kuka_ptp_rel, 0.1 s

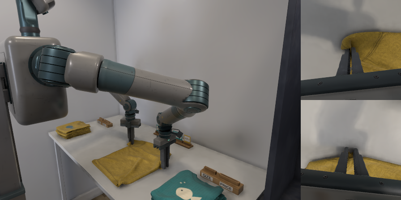R joints 74 37 -113 99 -109 61 -25, 548 -214 14, -1 0 -100, -100 -7 0, 16. L joints 82 23 -124 90 -99 53 -77, 583 136 16, 0 0 -100, 50 -87 0, 6. Torso joints 841. Base. Camera -114 -859 582, 64 73 -22, 75 -66 -2

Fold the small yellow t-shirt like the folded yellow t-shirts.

R: GRIP(16.0)
L: PTP_REL {A1 0.14, A2 0.58, A3 -0.10, A4 0.47, A5 -0.18, A6 -0.05, A7 -0.08}
L: GRIP(7.0)
